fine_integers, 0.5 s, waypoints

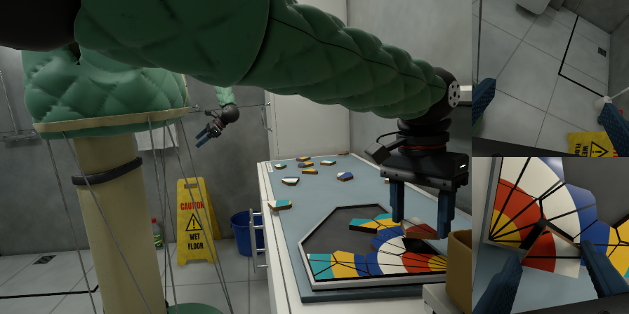R 716 -395 70, 0 0 -100, -62 78 0, 62. L 64 432 122, -82 -14 -55, -29 94 20, 110. Camera 515 -878 305, -20 96 -20, 98 18 -11
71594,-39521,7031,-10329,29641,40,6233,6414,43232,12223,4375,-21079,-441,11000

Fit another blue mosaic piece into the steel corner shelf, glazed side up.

71809,-40095,5469,-9809,29782,-59,5402,6447,43254,12227,4368,-21078,-438,11000
